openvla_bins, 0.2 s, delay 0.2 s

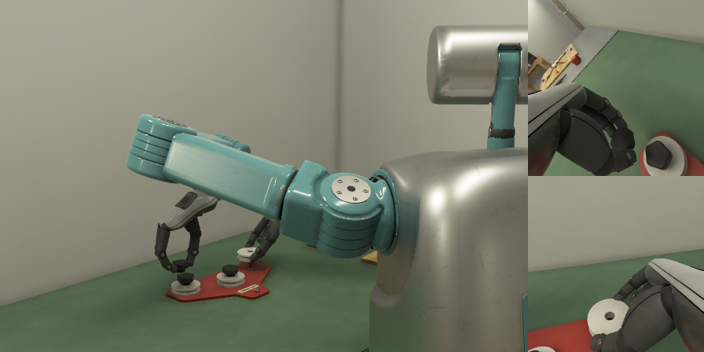R -26 159 1544, -64 77 3, -22 -22 95, 32, tips 16 14 124, 15 78 125, 6 45 63. L -159 163 1378, 1 97 23, 78 -15 60, 25, tips 16 -26 124, 24 -66 125, 6 -66 125. Base. Camera 550, -1 -97 -23

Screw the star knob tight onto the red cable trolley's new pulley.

128 134 129 128 128 128 45 128 128 128 128 128 128 128 128 128 128 128 128 128 128 128 27 128 128 128 128 128 128 128 128 128 128 128 128
